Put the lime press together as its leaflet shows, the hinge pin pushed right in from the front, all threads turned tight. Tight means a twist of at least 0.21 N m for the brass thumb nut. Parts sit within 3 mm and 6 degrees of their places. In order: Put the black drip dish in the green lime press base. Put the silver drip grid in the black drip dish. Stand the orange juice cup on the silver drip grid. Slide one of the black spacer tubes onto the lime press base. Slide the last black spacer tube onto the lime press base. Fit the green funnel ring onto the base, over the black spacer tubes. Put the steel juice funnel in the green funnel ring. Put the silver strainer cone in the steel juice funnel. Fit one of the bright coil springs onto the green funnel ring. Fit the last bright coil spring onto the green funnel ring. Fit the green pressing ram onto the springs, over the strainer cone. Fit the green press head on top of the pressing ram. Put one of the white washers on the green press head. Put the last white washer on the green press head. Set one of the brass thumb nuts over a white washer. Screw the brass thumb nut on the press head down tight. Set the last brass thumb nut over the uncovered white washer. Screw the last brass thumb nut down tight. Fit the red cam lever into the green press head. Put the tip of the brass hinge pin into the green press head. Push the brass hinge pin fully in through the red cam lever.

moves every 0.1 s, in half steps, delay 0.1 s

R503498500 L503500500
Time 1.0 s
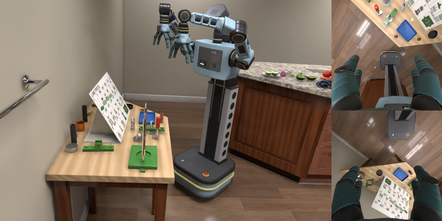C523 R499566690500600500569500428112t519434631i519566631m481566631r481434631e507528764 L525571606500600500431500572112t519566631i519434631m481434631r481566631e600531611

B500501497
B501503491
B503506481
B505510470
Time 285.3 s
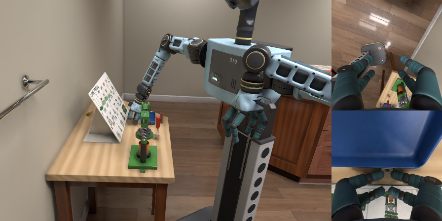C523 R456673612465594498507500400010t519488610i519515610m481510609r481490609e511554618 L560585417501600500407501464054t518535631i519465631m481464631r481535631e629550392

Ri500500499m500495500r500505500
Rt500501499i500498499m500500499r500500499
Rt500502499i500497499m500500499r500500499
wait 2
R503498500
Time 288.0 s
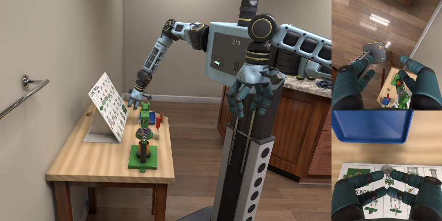C523 R456652612465594498507500400010t519488609i519514609m481507608r481493609e513535619 L560565417501600500407501464054t518535631i519465631m481464631r481535631e629533392

R501464499e490460495 L503466500e504454502
hold
hold
hold
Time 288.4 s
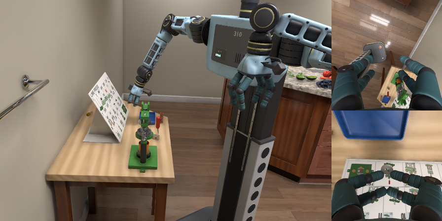C523 R456647612465594498507500400010t519488609i519514609m481507608r481493609e512529618 L560560417501600500407501464054t518535631i519465631m481464631r481535631e629525392

hold
hold
R507488490500482500500
R514478476500462500500
R517468465500444500500
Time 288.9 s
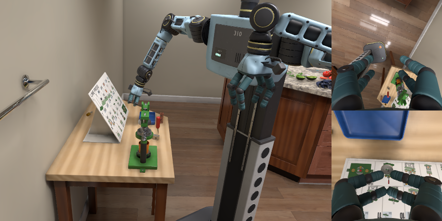C523 R457647611465594496511500401010t519488609i519514609m481507608r481493609e512528618 L560560417501600500407501464054t518535631i519465631m481464631r481535631e629525392

R519464458499434501500
R519460453499426501500
R519456447499420501500
R524454443497416500500
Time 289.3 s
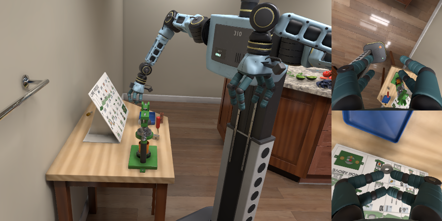C523 R459641605469594485544501410010t519488609i519514609m481507608r481493609e515524619 L560560417501600500407501464054t518535631i519465631m481464631r481535631e629525392

R525454442497414500500
R525454442497414500500e543506514
R522454441499412501500e531508510
R522454444499412501500e522508507
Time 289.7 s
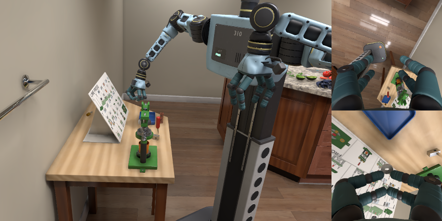C523 R463634596478594473579500438010t519488609i519514609m481507608r481493609e522524622 L560560417501600500407501464054t518535631i519465631m481464631r481535631e629525392

R522454444499414501500e511506503
R522454444499414499500e504506502
R522454444499414499500
R521454446500414500500
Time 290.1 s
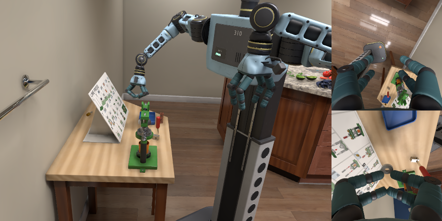C523 R466627587493594466598500480010t519488609i519514609m481507608r481493609e525525623 L560560417501600500407501464054t518535631i519465631m481464631r481535631e630525392

R521454446500414500500
R521454446500416500500
R522454444499416499500
R524456443499416499500
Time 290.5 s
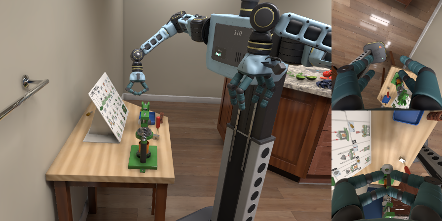C523 R469620579509594467597501526010t519488609i519514609m481507608r481493609e523525622 L560560417501600500407501464054t518535631i519465631m481464631r481535631e630524392

R524456443499414499500
R522456441500414500500
R521454443500414500500e461512487
R522454441500416500500e461514484
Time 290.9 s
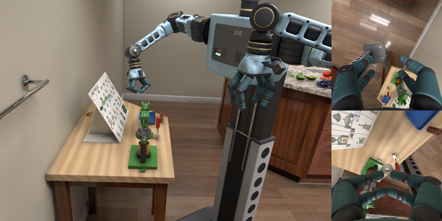C523 R473613570523594474575500567010t519488609i519514609m481507608r481493609e518525621 L560560417501600500407501464054t518535631i519465631m481464631r481535631e630524392

R522454441499416499500
R524454443499416499500
R524454443499416499500
R524454443500416500500
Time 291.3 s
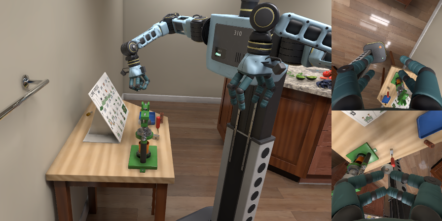C523 R477606561532594487538500593010t519488609i519514609m481507608r481493609e511527618 L560560417501600500407501464054t518535631i519465631m481464631r481535631e630525392

R525456442500414500500 L503500500
R525456442500414500500
R526458440500414500500
R526460440500416500500
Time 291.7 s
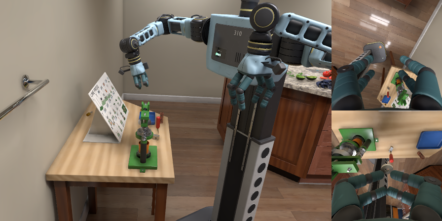C523 R480600552534594503492500600010t519488609i519514609m481507608r481493609e503528613 L560560417501600500407501464054t518535631i519465631m481464631r481535631e630525392

R527466437500416500500
R528474436501416499500
R528488436501416499500e432506429
R528506442500416500500e439506428
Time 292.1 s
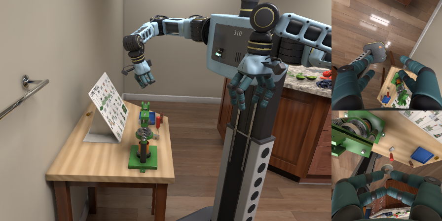C523 R484595543530594518449500586010t519488609i519514609m481507608r481493609e494530605 L560560417501600500407501464054t518535631i519465631m481464631r481535631e630525392

R523526451500416500500e446504430
R518544467500424500500e460514442
R512556481499444499500e473520456
R507558490499468499500e484518474
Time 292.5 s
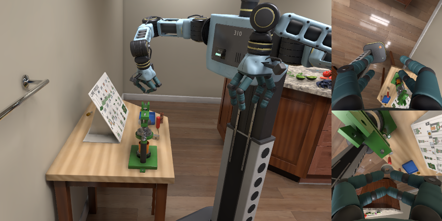C523 R487599535519594530417499556010t519488609i519514609m481507608r481493609e485531595 L560560416501600500407501464054t518535631i519465631m481464631r481535631e630525392

R504542499
hold
R501508501499498501500
hold
